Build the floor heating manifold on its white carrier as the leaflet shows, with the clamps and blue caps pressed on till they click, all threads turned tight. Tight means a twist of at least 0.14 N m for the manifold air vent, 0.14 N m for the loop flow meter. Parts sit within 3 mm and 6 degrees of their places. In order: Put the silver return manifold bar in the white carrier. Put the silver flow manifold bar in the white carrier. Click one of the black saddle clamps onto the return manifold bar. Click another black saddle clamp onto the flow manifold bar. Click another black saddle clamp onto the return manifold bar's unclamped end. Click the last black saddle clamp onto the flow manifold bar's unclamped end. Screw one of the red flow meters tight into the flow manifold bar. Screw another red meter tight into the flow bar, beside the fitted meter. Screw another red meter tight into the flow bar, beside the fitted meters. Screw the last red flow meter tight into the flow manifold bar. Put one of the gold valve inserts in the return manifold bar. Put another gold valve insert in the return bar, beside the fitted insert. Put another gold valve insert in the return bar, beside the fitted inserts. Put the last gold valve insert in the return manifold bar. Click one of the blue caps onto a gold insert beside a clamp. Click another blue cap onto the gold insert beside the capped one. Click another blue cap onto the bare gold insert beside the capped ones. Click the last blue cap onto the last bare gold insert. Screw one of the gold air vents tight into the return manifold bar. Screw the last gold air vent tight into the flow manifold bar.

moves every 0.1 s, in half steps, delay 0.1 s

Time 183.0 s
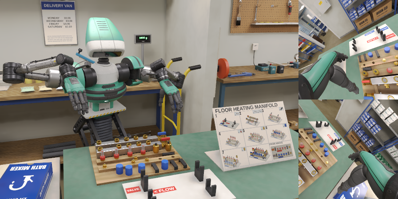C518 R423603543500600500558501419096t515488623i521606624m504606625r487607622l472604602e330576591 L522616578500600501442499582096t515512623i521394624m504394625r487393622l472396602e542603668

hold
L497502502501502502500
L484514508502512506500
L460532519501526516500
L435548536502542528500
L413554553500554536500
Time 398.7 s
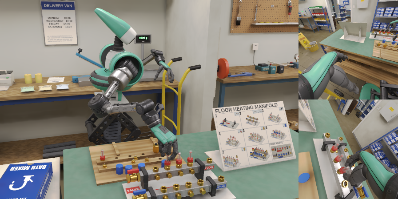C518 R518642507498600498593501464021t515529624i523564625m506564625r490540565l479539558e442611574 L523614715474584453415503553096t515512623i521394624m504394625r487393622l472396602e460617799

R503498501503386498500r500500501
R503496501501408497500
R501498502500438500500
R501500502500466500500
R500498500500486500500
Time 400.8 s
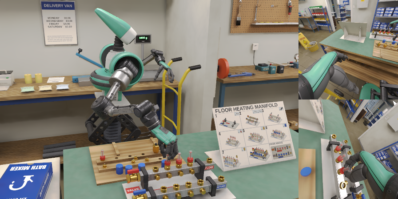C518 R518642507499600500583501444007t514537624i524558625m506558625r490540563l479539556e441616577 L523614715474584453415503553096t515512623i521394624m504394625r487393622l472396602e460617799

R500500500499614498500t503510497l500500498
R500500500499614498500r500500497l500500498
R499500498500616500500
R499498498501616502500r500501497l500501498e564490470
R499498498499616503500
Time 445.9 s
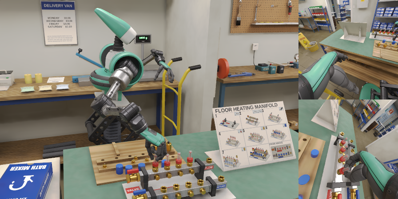C518 R505642503498600499595501468006t514536624i524558625m506556624r490540563l479539557e438615578 L523614715474584453415503553096t515512623i521394624m504394625r487393622l472396602e460617799

R501500502499614498500l500500498
R503500501499614498500r500500497l500500498
R501500502499616498500
R502500499500616500500r500501497l500501498
R502500499500616500500
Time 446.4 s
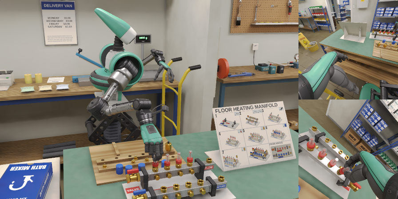C518 R506642504500600499522499402006t514535624i524558625m506556624r491540559l479540554e440620580 L523614715474584453415503553096t515512623i521394624m504394625r487393622l472396602e460617799

R502500499501616502500
R502500499501618502500t504511497m500497499r499501498l500501498e592488461
R502500499501612502500e590474459
R502498499501590502500e549432451
R500500500503562501500r500502499e513408451
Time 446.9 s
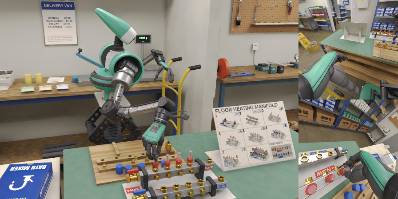C518 R506642503500600498429499429006t514535624i524557625m506556625r490542556l478541551e458615571 L523614715474584453415503553096t515512623i521394624m504394625r487393622l472396602e460617799

R498500501501534502500e502430467
hold
hold
hold
R500498500503498501500t502505499i499497499m500498500
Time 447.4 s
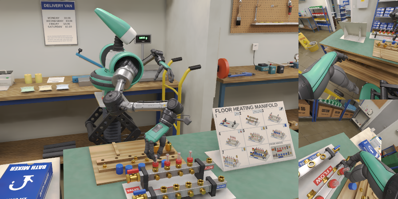C518 R506642504500600498416499446006t514535624i524557625m506556625r490543556l478541551e458606567 L523614715474584453415503553096t515512623i521394624m504394625r487393622l472396602e460617799

R499496498503492501500t500499500i500499500m500499500
R499496498502474499500i500501500m500501500
R500498500500452500500t500499500i500502500m500502500
R498500501500420500500t500499500i500502500m500503500
R498500501500396500500t500498500i500503500m500503500e424540541
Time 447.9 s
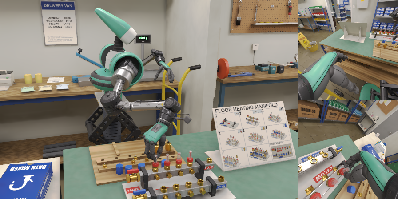C518 R506642504499600499432499426011t513533624i524559625m506558625r490543556l478541551e450607569 L523614715473584453415503553096t515512623i521394624m504394625r487393622l472396602e460617799

R498500501502386499500t501495500i500505500m500507500r500498504l500500502e433560554
R498500501500384500500t501496500m500506500r500499503l500499503e447560557
R498500501500384500500t501498500r500498507l501498506e454540547
R500502500499384498500r500500504
R499502498501382497500i500501500r500500504l500500503
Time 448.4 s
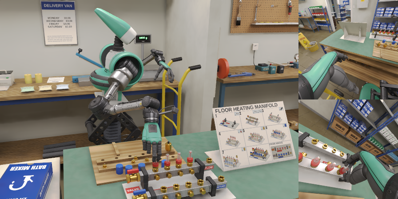C518 R506641504498600500528500404021t514529624i524564626m506565625r490541561l479540556e436617581 L523614715474584453415503553096t515512623i521394624m504394625r487393622l472396602e460617799

R499500498501382497500r500500502l500500502
R499500498502384499500r500500502l500500502
R501500497502384499500e542478465
R502498499502382499500r500499501e571480455
R503498501502386496500r500499501
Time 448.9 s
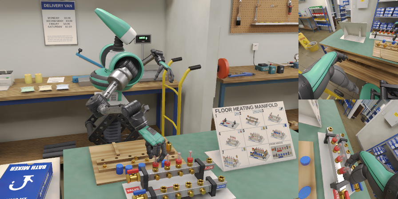C518 R505642503498600499597501476021t514529624i524565626m506565625r490541565l478539559e442612574 L523614715474584453415503553096t515512623i521394624m504394625r487393622l472396602e460617799

R503500501501410497500
R501498502500438500500
R498498501501466502500r500500501
hold
R500500500500498500500
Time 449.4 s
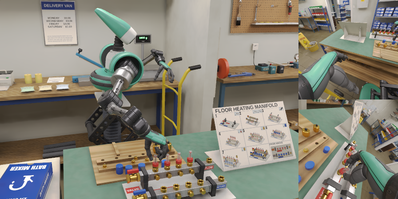C518 R506642503500600499594501535021t514529624i524565626m506565625r490540566l479540559e454604567 L523614715474584453415503553096t515512623i521394624m504394625r487393622l472396602e460617799

hold
R500500500
hold
Rt501503500i500497500m500498500
Rt501505500i500494500m500495500
R499498498500502500500t500505500
R499498498500504500500t500505500i500494500m500495500
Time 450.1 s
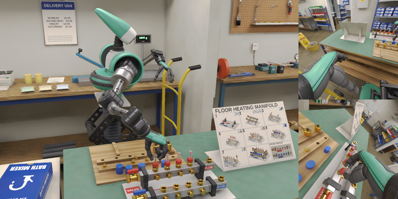C518 R506642503500600499594501535013t515533624i524560626m506561625r490540566l479540559e453604567 L523614715474584453415503553096t515512623i521394624m504394625r487393622l472396602e460617799

R500500500500506500500t500504500i500494500m500495500
R500500500500510500500t500505500i500499500m500495500
R498500501500518500500t500500499m500495500
R498500501500538500500t501505498i499496498m500499499
R500500500500558500500t501509497i499492498m500497498r500500498l500500499
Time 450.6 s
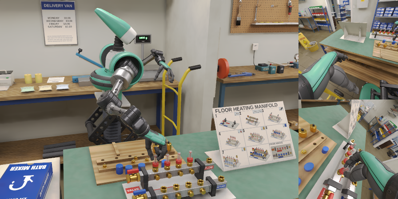C518 R506641503499600499598501519009t514534624i524558626m506557626r490540566l479540559e449608570 L523614715474584453415503553096t515512623i521394624m504394625r487393622l472396602e460617799

R498500501500582500500t502514496i498491498m500495497r500500497l501500497
R498500501499598498500t502509498i498494499m500497498
R498500501499606498500t503509498i498494498m500496498r500500497
R500500500500608500500t504510497i498493497r500500497l500500498
R500502500500610500500t504511497i498492497m500494498l500500498
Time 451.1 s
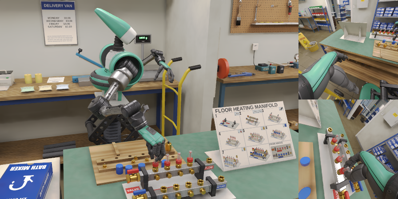C518 R506642504499600499579501439006t513536624i524557626m506557625r490540562l479540556e437617580 L523614715474584453415503553096t515512623i521394624m504394625r487393622l472396602e460617799

R500500500499610498500m500494497r500500497l500500498
R500500500499608498500t505511496l500501498
R500500500500608500500r500501497l500501498
R500500500500610500500
R500500500501610502500r500501498l500501498
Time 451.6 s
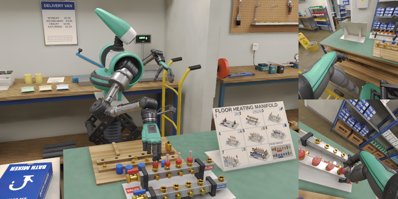C518 R506642504500600499494499400006t514536624i524557626m507557625r490541558l479541553e443621580 L523614715474584453415503553096t515512623i521394624m504394625r487393622l472396602e460617799

R502500499501610502500e584490464
R500500500501604502500
R500498500501580502500r499501499e566480473
R499498498501554502500e531460470
R499498498501534502500e497438466
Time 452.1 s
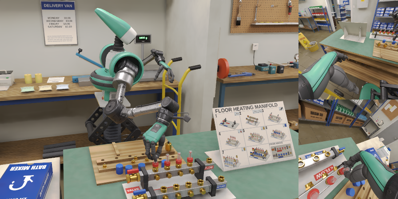C518 R506642503500600499426499433006t514535624i524556626m507556625r490542556l478541551e460617572 L523614715474584453415503553096t515512623i521394624m504394625r487393622l472396602e460617799

hold
R498498501502506499500
Rt506513496m499496498r500501499
hold
R500498500500498500500t503508498i499496498m500498499
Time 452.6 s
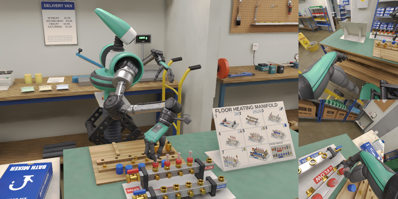C518 R506642504500600499420500439006t514535624i524556626m506556625r490543556l478541551e459612569 L523614715474584453415503553096t515512623i521394624m504394625r487393622l472396602e460617799

R499498498500496500500t500501500i500499500m501500500r500499500
R499498498500488500500t500499500i500501500m501501500e486494500
R500498500501468502500t500499500i500501500m500502500
R500500500501442502500t500498500i500502500m500502500
R498500501500412500500t500498500i500503500m500503500
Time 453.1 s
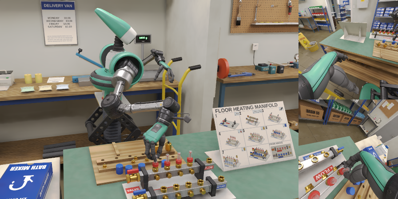C518 R506642503499600500431499427010t514533624i525558626m507558625r490542556l478541551e456611570 L523614715474584453415503553096t515512623i521394624m504394625r487393622l472396602e460617799

R498498501499392498500t500495500i499508500m500507500r500499502l500499501e416520539
R498498501502384499500i499506499m500506500r500499506l500499503e429534549
R498500501502384499500t501498500r500499505l501497504e447536547
R499502498499384498500l501499505
R499502498499384498500r500500502
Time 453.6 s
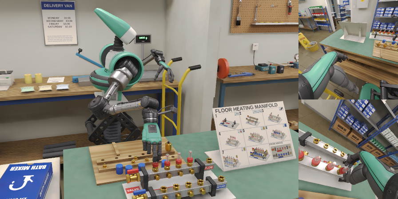C518 R506642504499600500531500405022t514528624i524565625m507565625r490540561l479539555e436617580 L523614715473584453415502553096t515512623i521394624m504394625r487393622l472396602e460617799

R499500498501384497500r500500502l500500503
R499498498501384497500r500500502
R499498498501384497500r500500502l500500502e538486470
R502500499502382499500r500500502e566486459
R504500499502382499500r500500502
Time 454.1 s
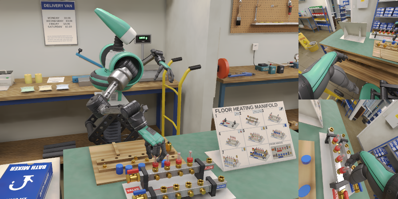C518 R505642503499600499598501479022t515529625i524565625m507565625r490540565l478539559e441613575 L523614715474584453415503553096t515512623i521394624m504394625r487393622l472396602e460617799

R503500501502392499500
R501496502502418499500
R500498500500448500500
R500498500500474500500
R498500501500490500500
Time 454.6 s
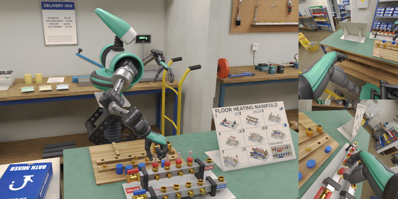C518 R506642503500600499591500542022t515529625i524565625m507565625r490540566l478539559e455603566 L523614715474584453415503553096t515512623i521394624m504394625r487393622l472396602e460617799

hold
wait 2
R502498499t500505500i500497500m500496500
R502498499500502500500i500496500
R500498500500504500500t500505500i500496500m500496500
R500500500500506500500t500505500i500496500m500495500
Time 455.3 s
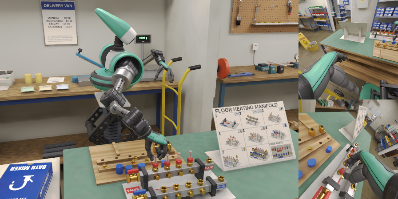C518 R506642503500600499591500542014t515533625i524562625m507562625r490540566l478539559e455603566 L523614715474584453415503553096t515512623i521394624m504394625r487393622l472396602e460617799

R500498500500510500500t500505500i500496500
R500498500500518500500t501500500i500496500m500495500
R500500500500538500500t500500499i500495500m499500500
R500500500500560500500t501506498i500499499m499498499
R498500501500584500500t501512497i499498499m499497499r500500498l501500498
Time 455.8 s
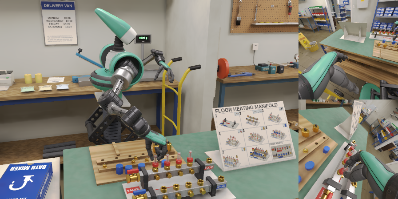C518 R506642503499600499598501522010t514533625i524558626m506558625r490540566l478539559e449608570 L523614715473584453415503553096t515512623i521394624m504394625r487393622l472396602e460617799

R498500501499602498500t502514496i499497498m500496498r500500497
R499500503499610498500t503513496i499495498m500496498l501500497
R501500502499612498500r500500497
R503500501500612500500t503511497i498494498r500500497l501500498
R503498501500612500500l500500498
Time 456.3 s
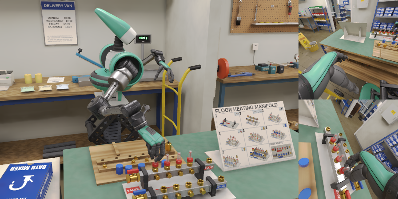C518 R505642503499600499582500443006t514537624i524559625m506557625r490540562l479539556e437617580 L523614715474584453415503553096t515512623i521394624m504394625r487393622l472396602e460617799

R503500501500612500500m500496498r500500497l500500498
R503500501500614500500
R502500499500614500500t504511496r500501497l500501498
R503498498498614501500
R502498499501614502500e585488462
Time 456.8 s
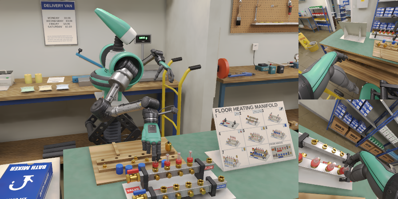C518 R506642504501600499486499401006t513536624i524559625m506557625r490541558l479540553e447621578 L523614715474584453415503553096t515512623i521394624m504394625r487393622l472396602e460617799

R502498499501610502500r500501499l500501499
R502498499501586502500e570474468
R499498498501560502500e528444462
R499498498501534502500t505511497r499501499l500501499e499438467
hold
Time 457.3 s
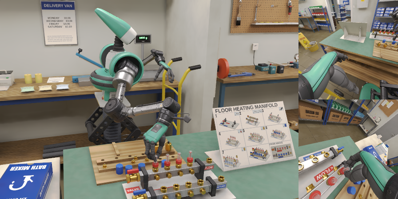C518 R506642504500600498422499438006t513536624i524559625m506557624r490542557l478541552e458612569 L523614715473584453415503553096t515512623i521394624m504394625r487393622l472396602e460617799

hold
hold
Rt505511497
R499498498503494501500t502505499i500498499m500498499
R499496498503474501500t500499500i500501500m500501500
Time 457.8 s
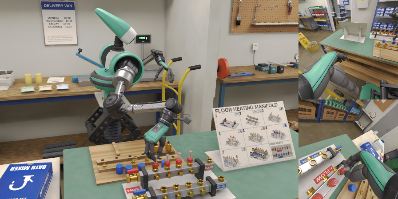C518 R506642504500600498421499439007t514536624i524559625m506557624r490542556l478542551e458611569 L523614715474584453415503553096t515512623i521394624m504394625r487393622l472396602e460617799

R497498499503450501500t500499500e453498509
R497500499501420502500t500499500i500502500m500502500
R497500499501396502500t500499500i500503500m500502500e417514534
R498500501503384501500t500497499i500504500m500504500e429542549
R498500501503382501500t501495499m500505500r500500503l501498502
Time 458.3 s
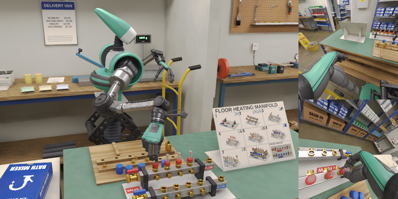C518 R506642503499600500482500402014t514532625i524562625m506560625r490542556l478542551e442614576 L523614715473584453415503553096t515512623i521394624m504394625r487393622l472396602e460617799

R498500501500380500500i500502500r500499504l500499503
R497500499500380500500t501498500r500500505l501498505
R496500498502382499500i500501500m500502500r500500504l500499503
R498500497501382497500m500501501r500500504l501498503
R501500497501382497500r500500502l501499503e529488476
